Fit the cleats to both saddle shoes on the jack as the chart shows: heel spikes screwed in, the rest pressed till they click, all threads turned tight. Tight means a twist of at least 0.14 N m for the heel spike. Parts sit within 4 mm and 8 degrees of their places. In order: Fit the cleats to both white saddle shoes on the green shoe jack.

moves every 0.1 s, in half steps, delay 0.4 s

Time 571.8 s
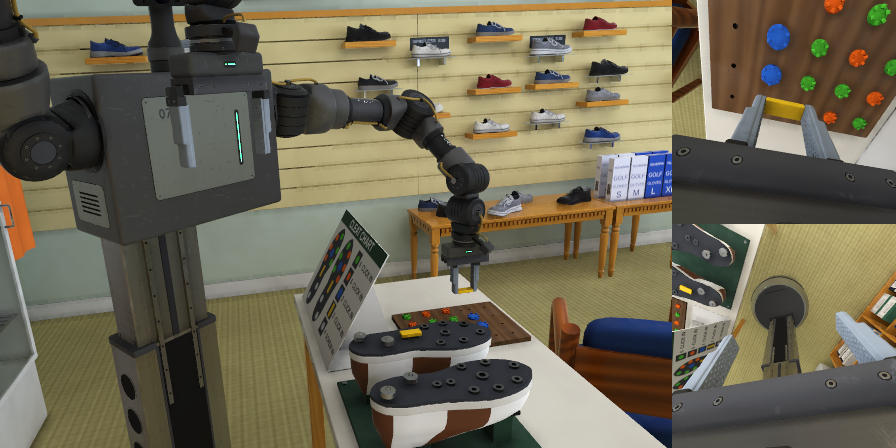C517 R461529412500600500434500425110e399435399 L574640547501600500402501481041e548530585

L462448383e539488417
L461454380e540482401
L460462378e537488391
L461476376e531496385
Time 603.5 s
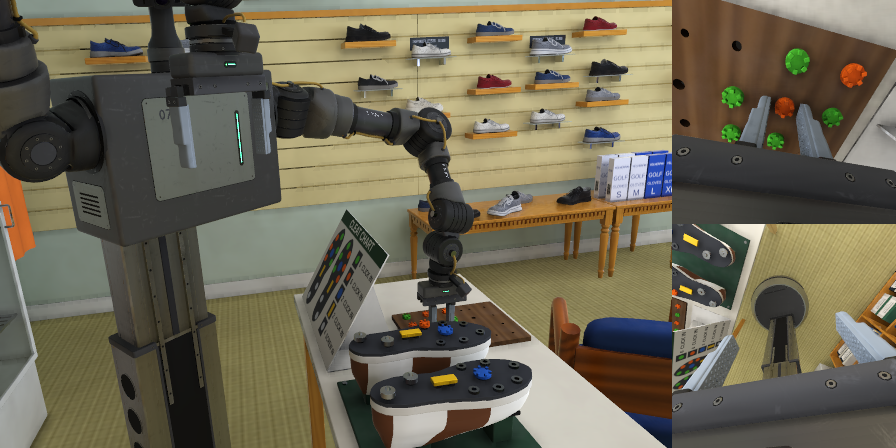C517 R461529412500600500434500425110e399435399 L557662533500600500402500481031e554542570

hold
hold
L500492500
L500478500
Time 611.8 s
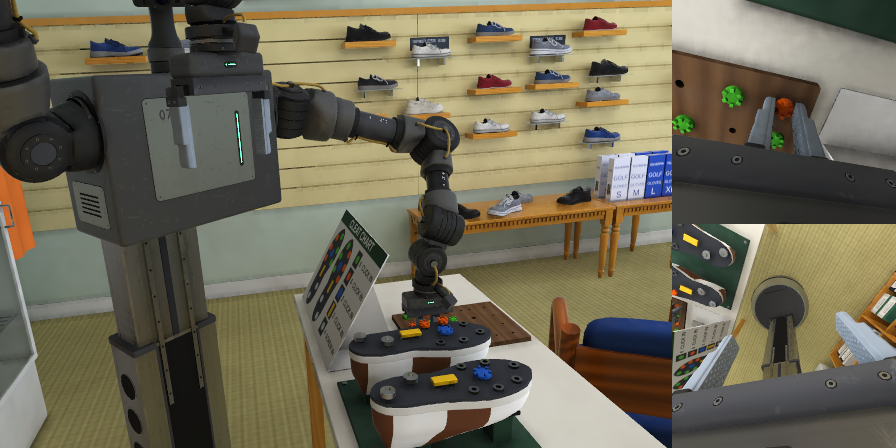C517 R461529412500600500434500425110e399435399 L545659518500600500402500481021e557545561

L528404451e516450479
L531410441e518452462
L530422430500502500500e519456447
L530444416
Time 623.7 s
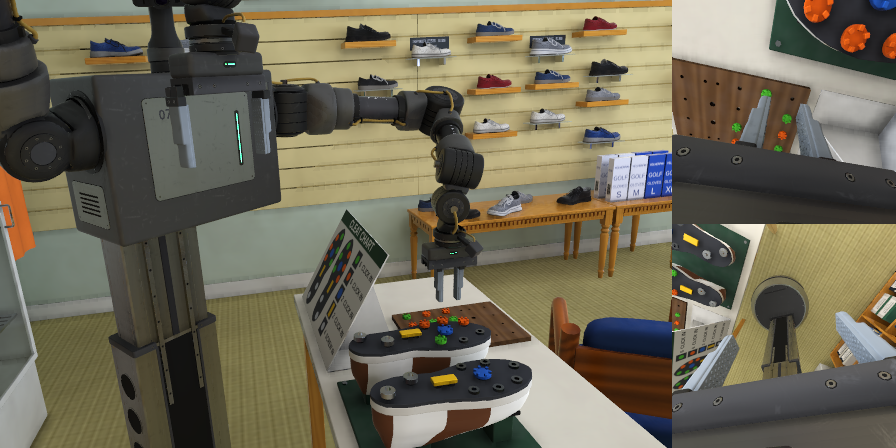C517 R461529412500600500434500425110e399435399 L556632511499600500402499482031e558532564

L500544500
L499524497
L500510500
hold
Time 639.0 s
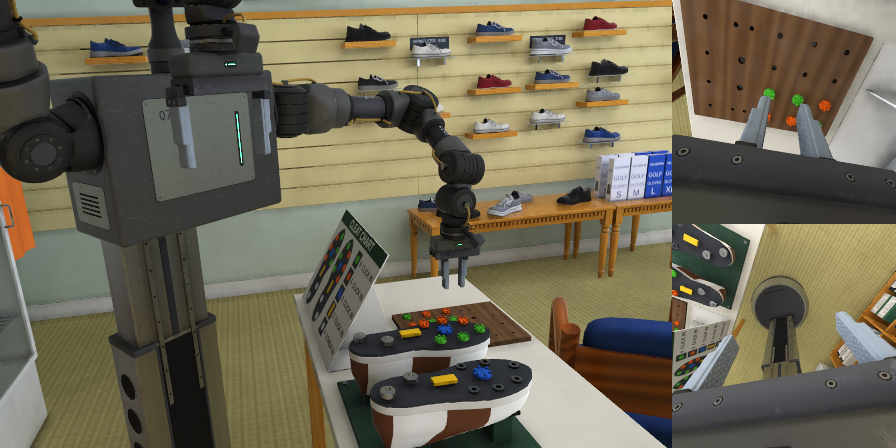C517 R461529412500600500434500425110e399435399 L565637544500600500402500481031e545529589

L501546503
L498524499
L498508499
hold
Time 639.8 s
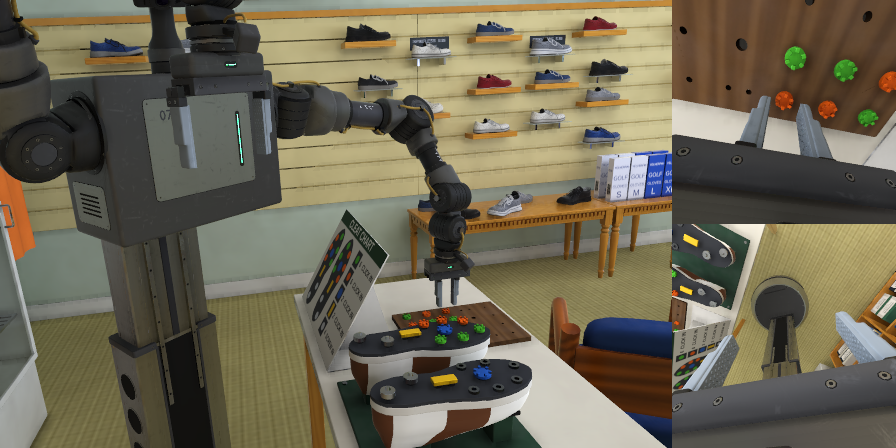C517 R461529412500600500434500425110e399435399 L566656560500600500402500481031e546535588

L500526500
L499528502
L500520500500500500469
hold
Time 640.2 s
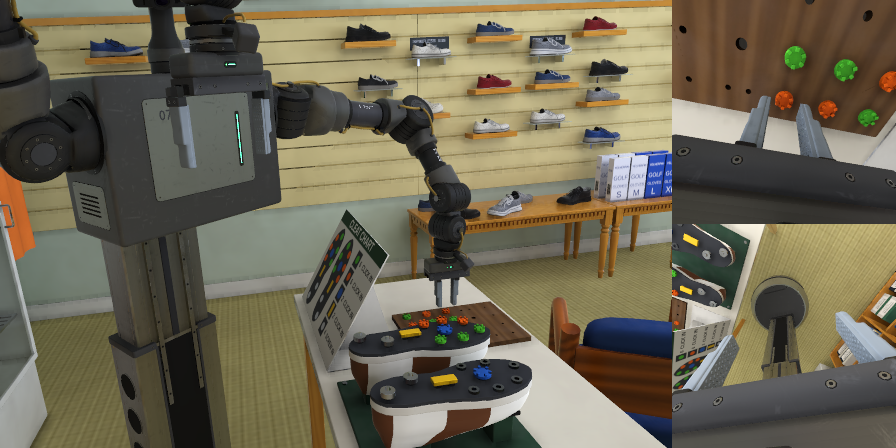C517 R461529412500600500434500425110e399435399 L566657560500600500402500481031e546535587

hold
hold
L500496500
L500486500
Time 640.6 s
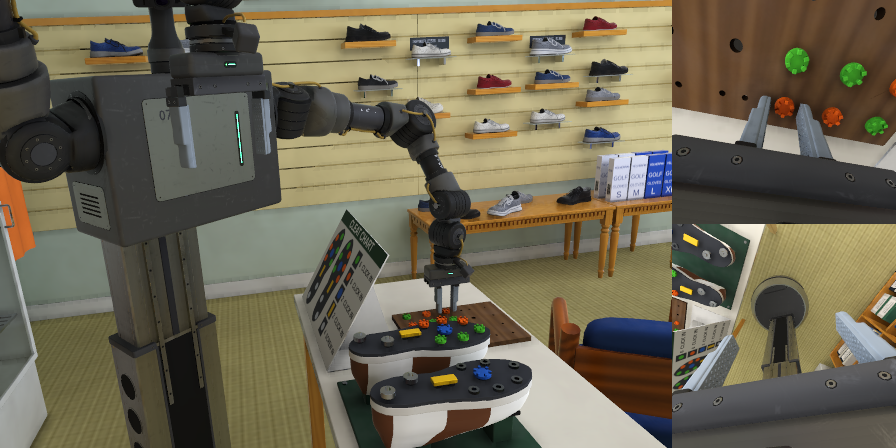C517 R461529412500600500434500425110e399435399 L566662560500600500402500481030e547538585

L499470497
L498446490
L496426473
L491418443
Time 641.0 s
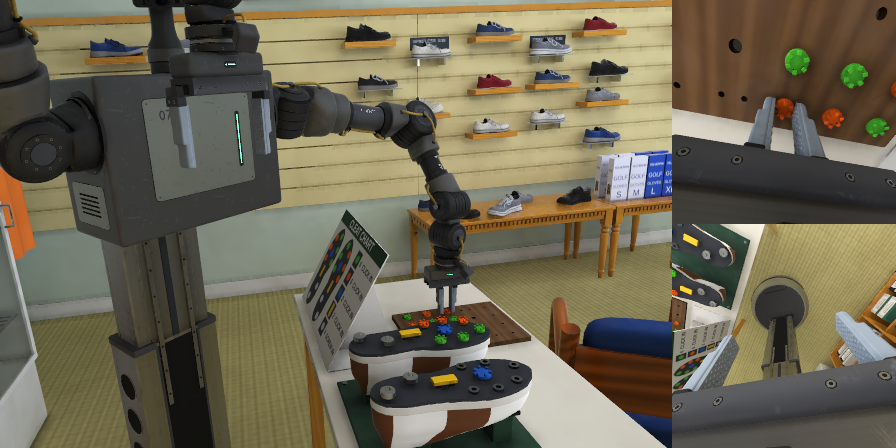C517 R461529412500600500434500425110e399435399 L566661560500600500402500481021e547537585

L487422412
L487430392
L487438383e540488444
L486442380499502502500
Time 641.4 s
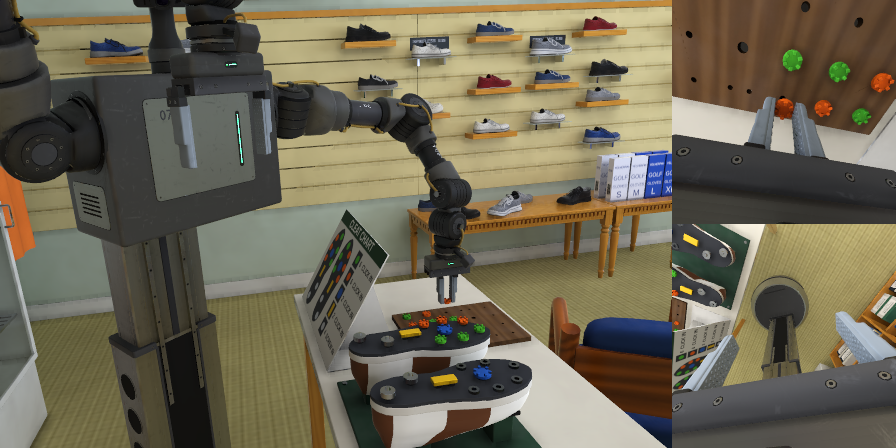C517 R461529412500600500434500425110e399435399 L565649557501600500402501481021e544532590

L486444380
L483446381
L484448379
L483456376
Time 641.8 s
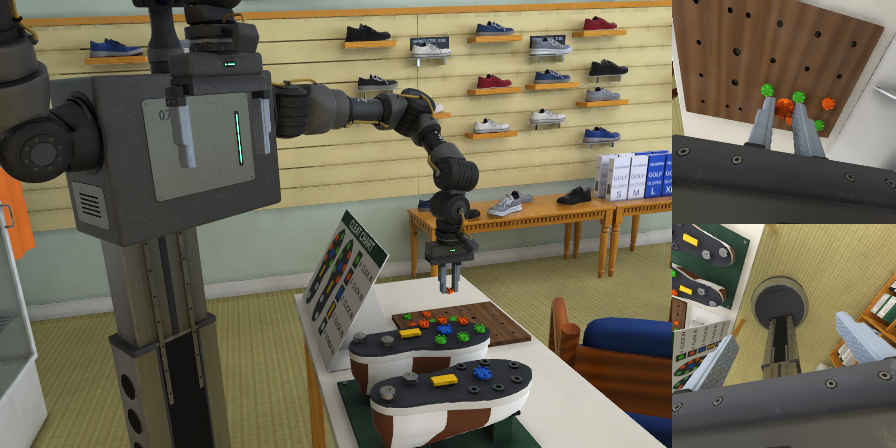C517 R461529412500600500434500425110e399435399 L562634532501600500402500481021e551529581

L483466372502502501500
L483480372e530494369
L483490367e521496364
L483498369e510502368
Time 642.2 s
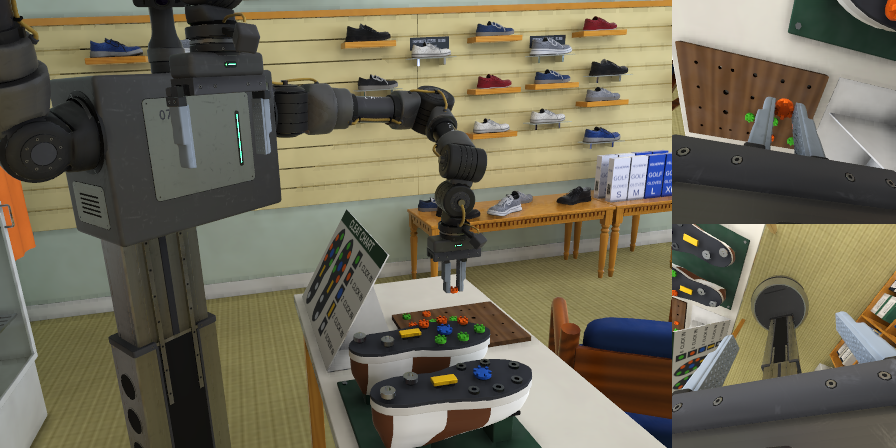C517 R461529412500600500434500425110e399435399 L559624510500600499402500482021e560528562

L483500369498500499500e500506369
L482500371e491506374
L482500371e483506376
L483498369498502499500e474502372
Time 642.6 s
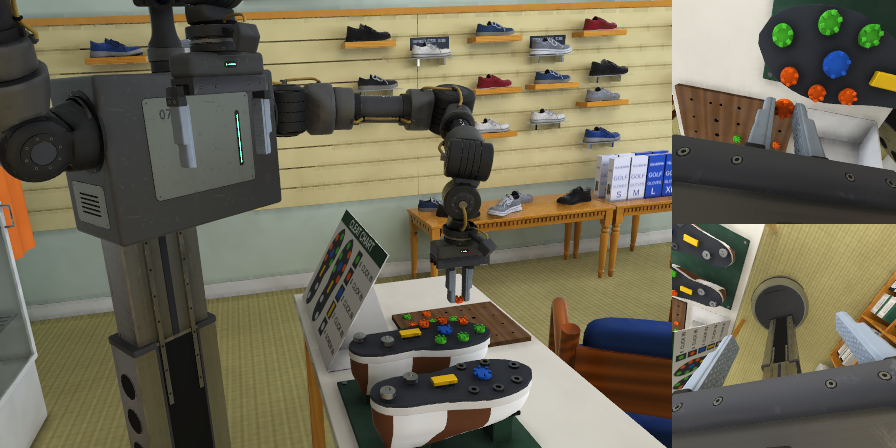C517 R461529412500600500434500425110e399435399 L556621484499600501402500482021e564527534

L484498370
L482500374
L484510383e450494384
L488522410e453496404
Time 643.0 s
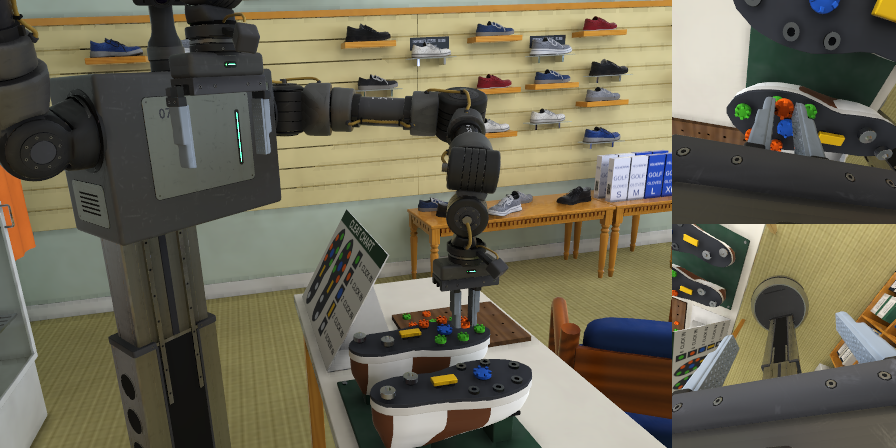C517 R461530412500600500434500425110e399435399 L552621457499600500402500483021e561528508

L495530441e464512439
L497530471
L502522492
hold
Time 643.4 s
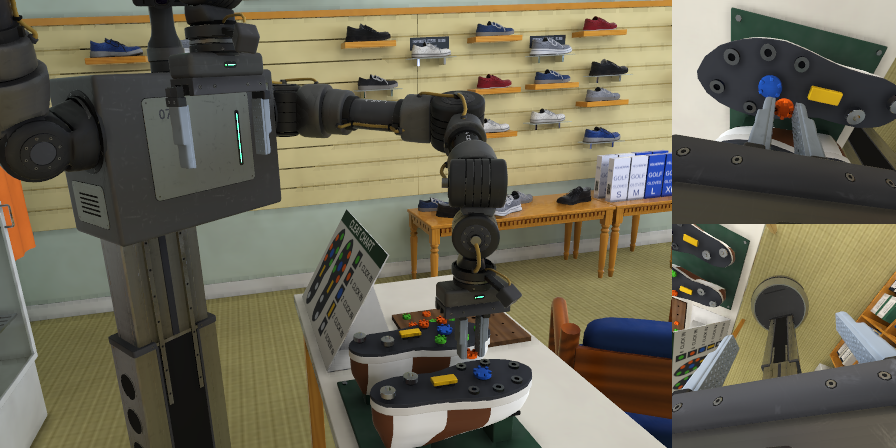C517 R461529412500600500434500425110e399435399 L549622432499600500401500483021e551528485

hold
hold
hold
hold
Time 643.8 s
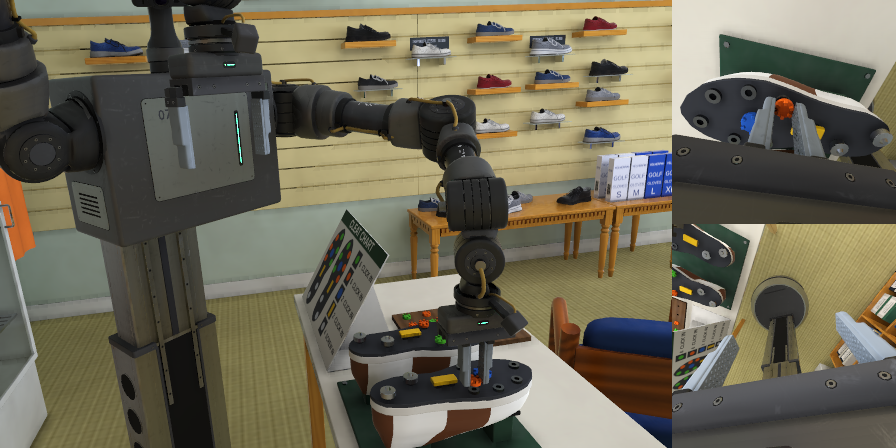C517 R461529412500600500434500425110e399435399 L548627426500600500401500483021e548531481

L499504502
L498508504
L498510504
L497510501
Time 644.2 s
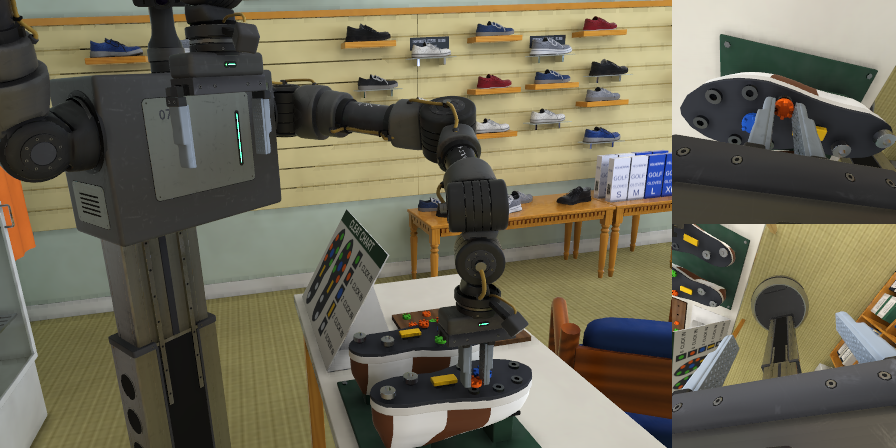C517 R461529412500600500434500425110e399435399 L548627426500600500401500483021e548531481

L498512499
L498514499
L500514500
L500518500
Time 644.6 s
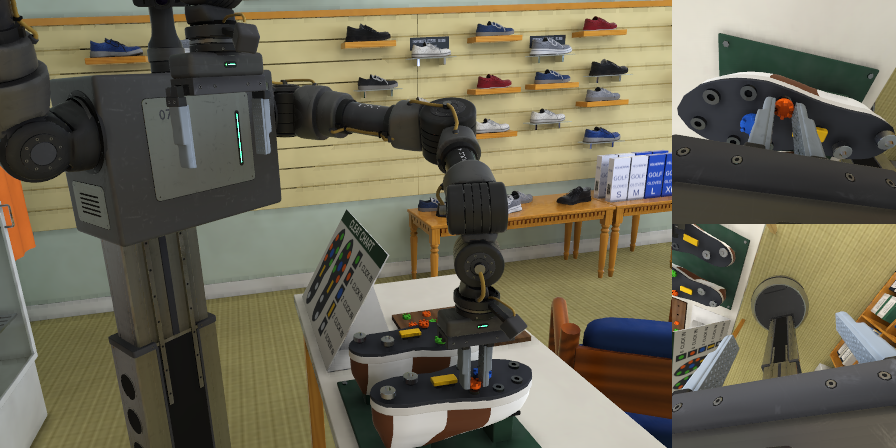C517 R461529412500600500434500425110e399435399 L548629427500600500401500483021e548532481

hold
L499518502
hold
hold
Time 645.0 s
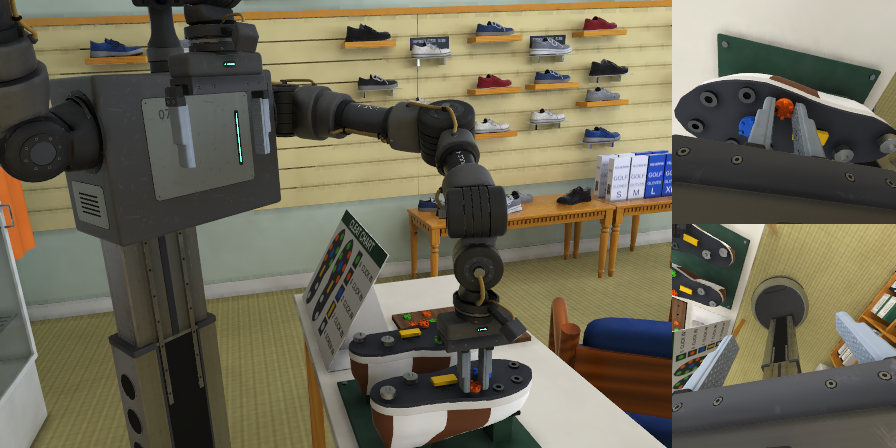C517 R461529412500600500434500425110e399435399 L548630427500600500401500483021e548533481

L499510502
L499502502502500501510
hold
L499500502
hold
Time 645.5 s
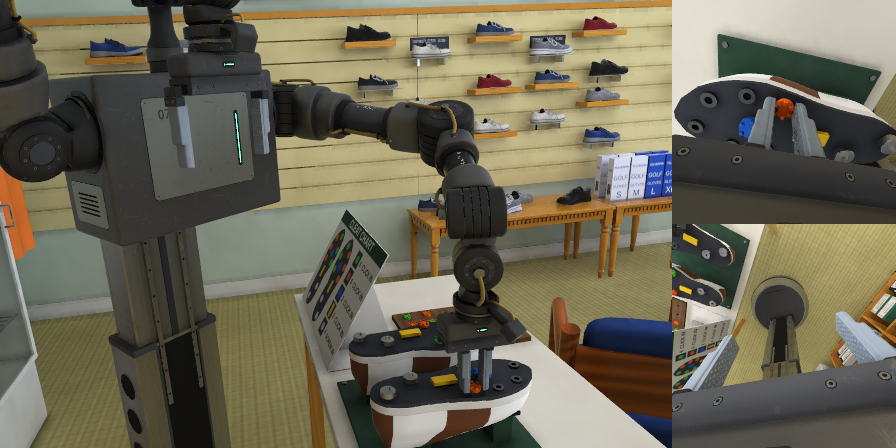C517 R461529412500600500434500425110e399435399 L548630427501600499401500483021e548533481

L500496500
L500486500
L499472506
L500460530
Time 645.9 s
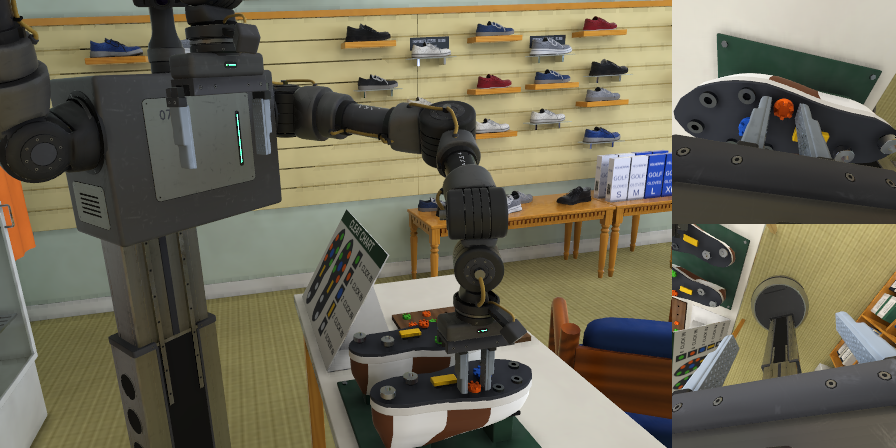C517 R461529412500600500434500425110e399435399 L548630427500600500401500483031e548533481

L501454559
L504466597
L505484629e553484615
L505498642e546486628
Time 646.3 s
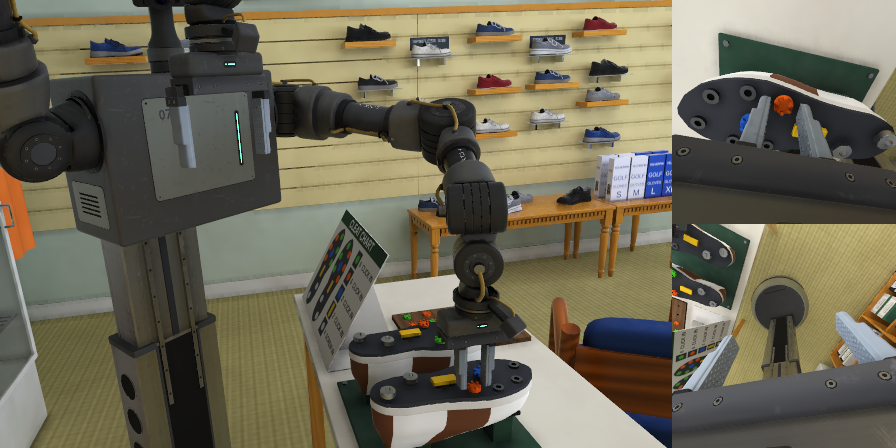C517 R461529412500600500434500425110e399435399 L548626428500600500401500483031e550530484

L504500644
L503500646
L503502646502498501500
L502502643
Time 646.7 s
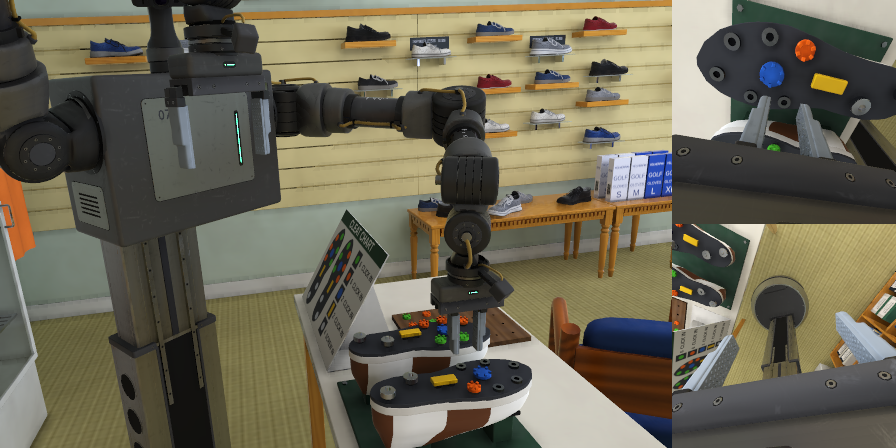C517 R461529412500600500434500425110e399435399 L549621449501600500401501483031e560526505

L502502643
L503510641
L503520641e473504642
L504534640499498502500e461506635
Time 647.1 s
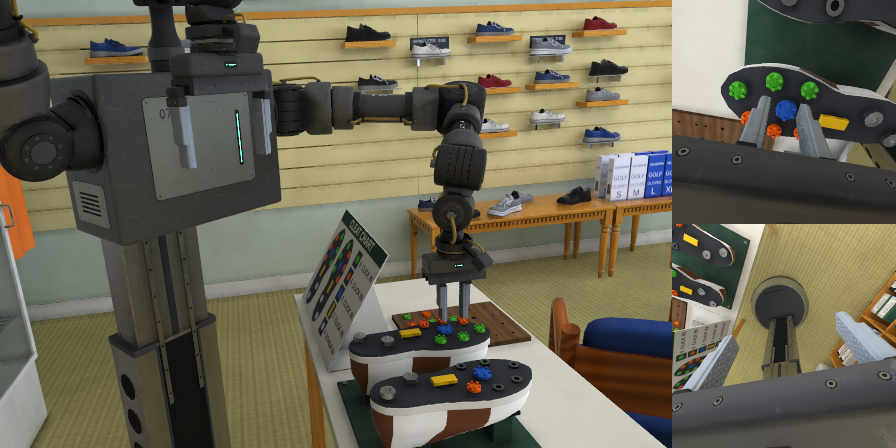C517 R461529412500600500434500425110e399435399 L550621478501600500402501482031e564525534

L504542635e450514630
L502548634e443514622
L503552632
L504554631
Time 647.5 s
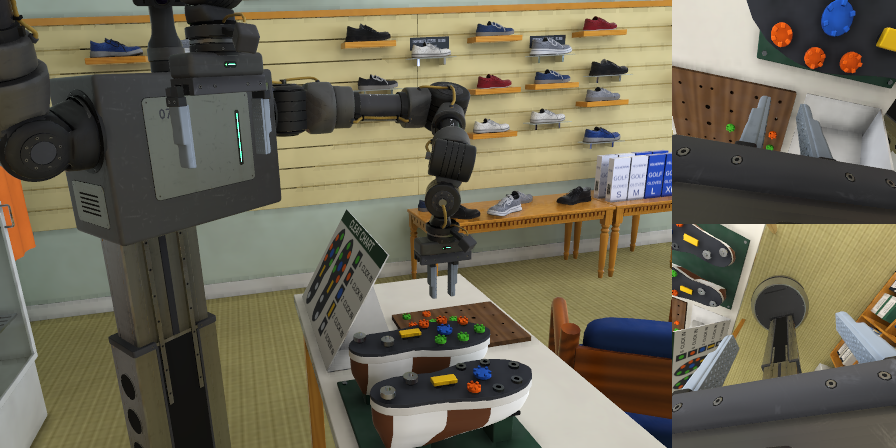C517 R461529412500600500434500425110e399435399 L550623507500600500402500482031e559526563

L503556628
L503566612
L503576590
L502576553
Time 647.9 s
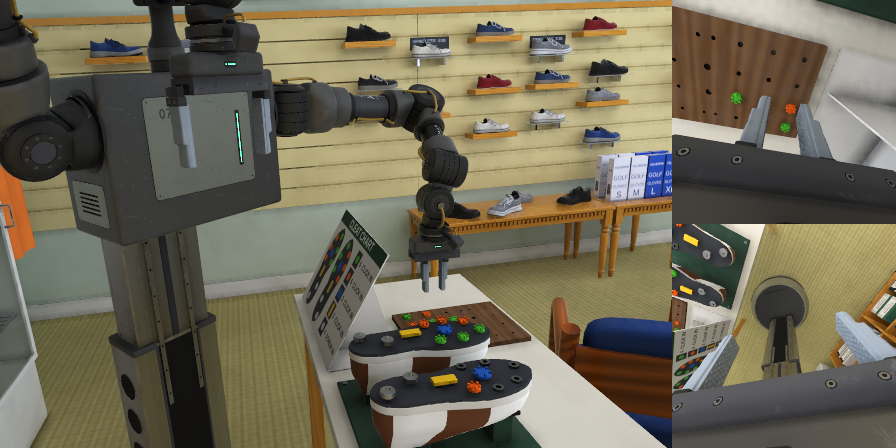C517 R461529412500600500434500425110e399435399 L551634535500600500402500482031e547528587

L501566523
L501544503
L500524500
hold
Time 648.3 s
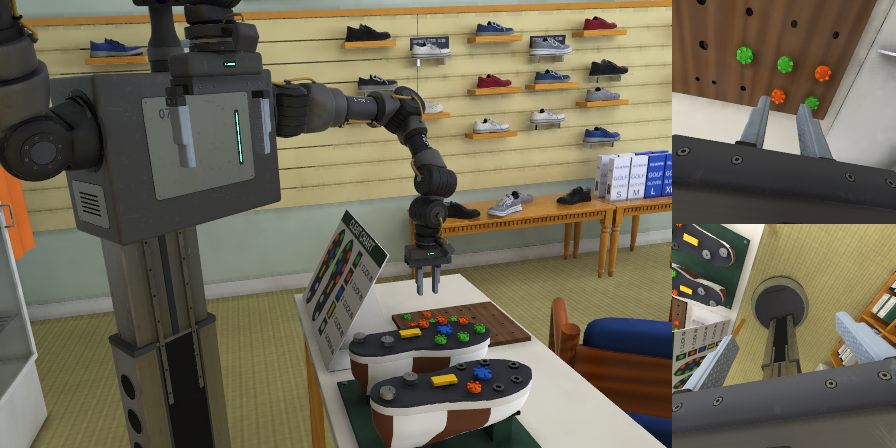C517 R461529412500600500434500425110e399435399 L552648556500600500402500481031e542531593

L497502501
hold
hold
hold
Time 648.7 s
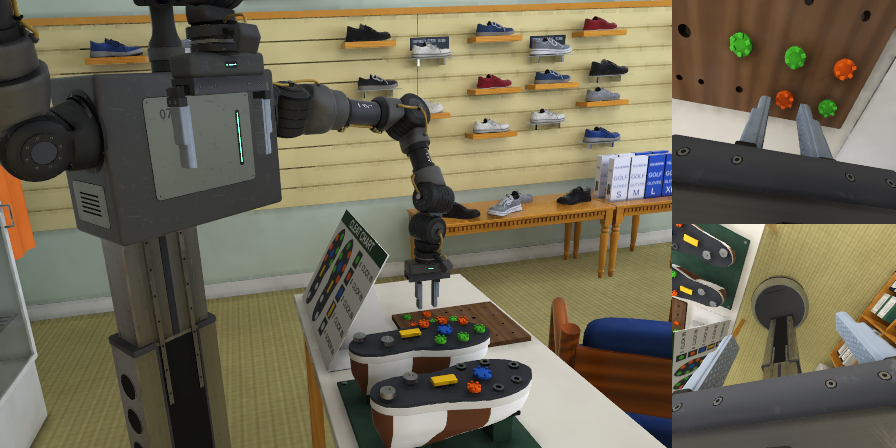C517 R462529412500600500434500425110e399435399 L552656557500600500402500482031e544534590

L501512498
L500524500
L500526500e503524490
L500520500500500500469
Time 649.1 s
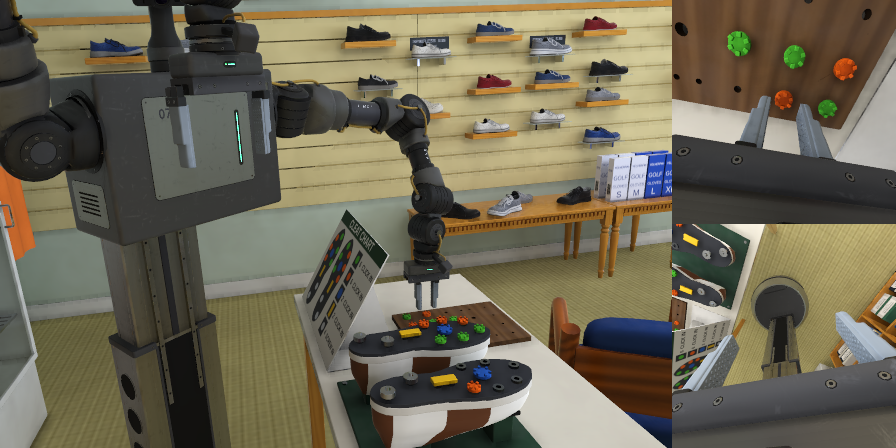C517 R461529412500600500434500425110e399435399 L552657558500600500402500481031e544534590

hold
L500502500
hold
hold
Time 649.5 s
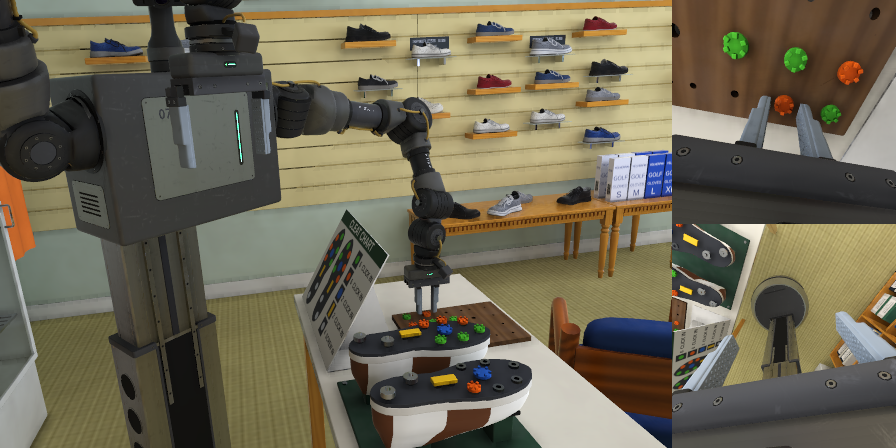C517 R461529412500600500434500425110e399435399 L552661557500600500402500481031e545538588

hold
L500498500
L500486500
L499468497
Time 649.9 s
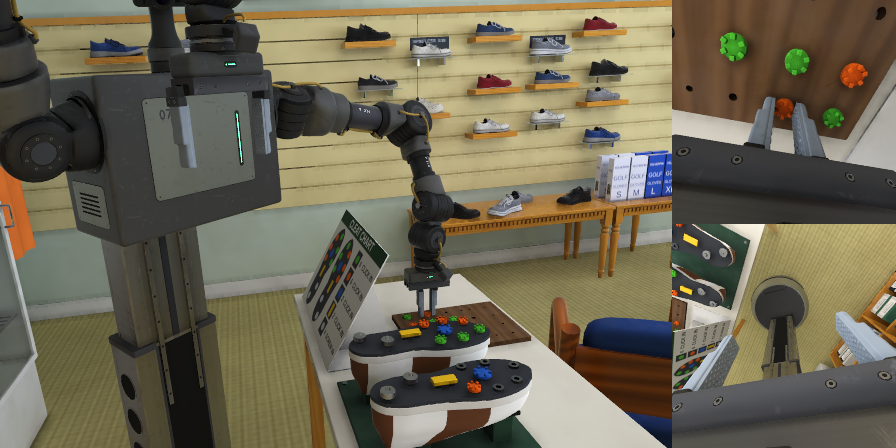C517 R461529412500600500434500425110e399435399 L552662558500600500402500481021e545538588

L499444488
L500426473
L503418438
L504418405
L507424382
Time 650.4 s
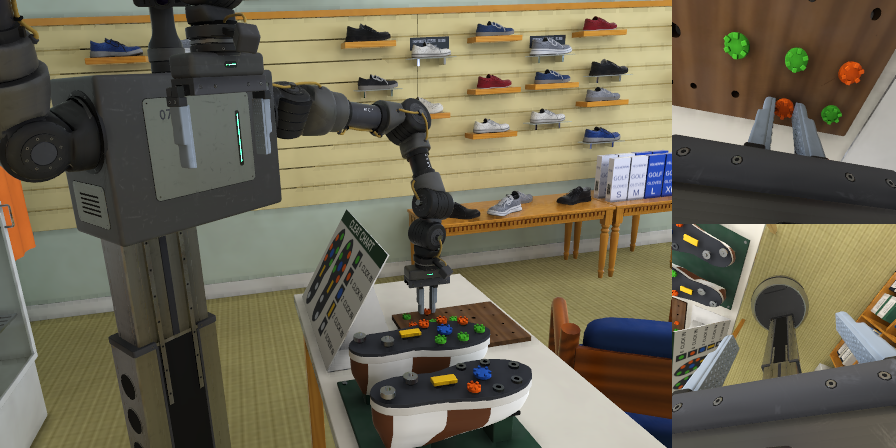C517 R461529412500600500434500425110e399435399 L552657557500600500402500481021e543534591

L507432373
L508436369
L508436369e559490391
L507440366
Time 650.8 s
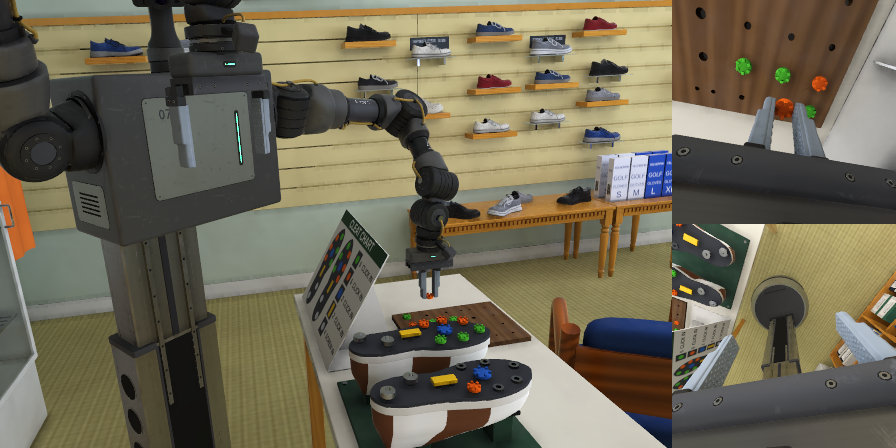C517 R461529412500600500434500425110e399435399 L552641543500600499402500481021e546531588

L507448366503502499500
L506466363
L507478357e532486357
L507490357e520482357
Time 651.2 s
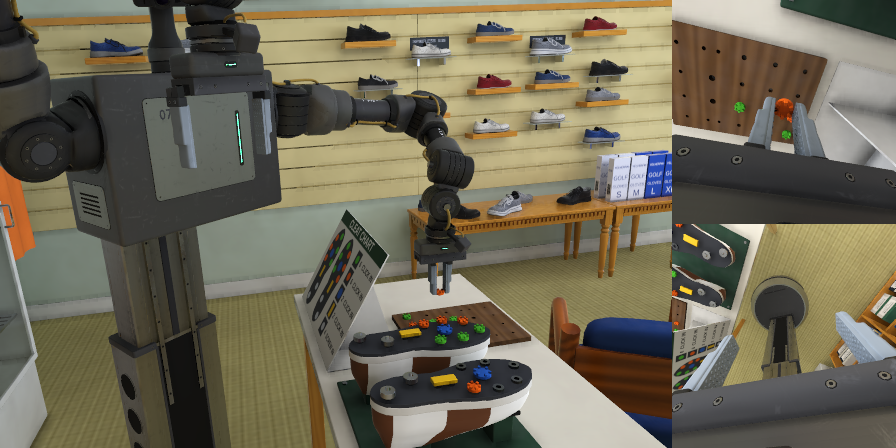C517 R461529412500600500434500425110e399435399 L554627517500600499402500481021e557530568

L508494355e509484358
L507498357498502499500e497496363
L506500359e486502366
L507498357e475502365
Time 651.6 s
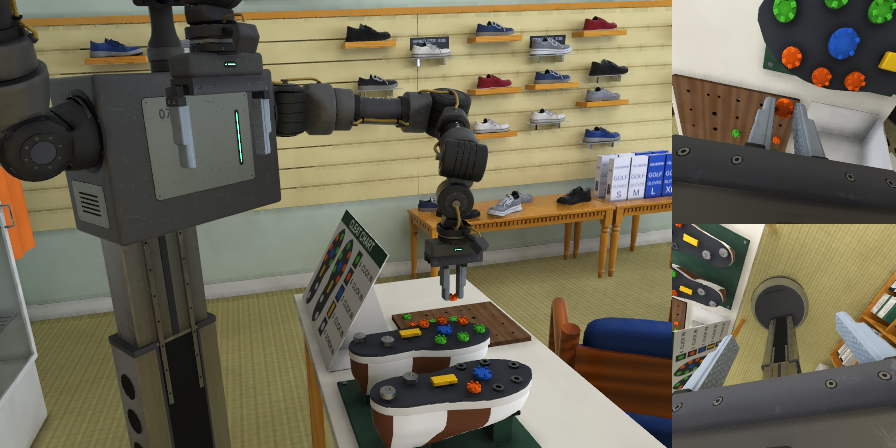C517 R461529412500600500434500425110e399434399 L555621489500600501402500482021e564527539

L508500360
L507504366
L506508379
L504522410
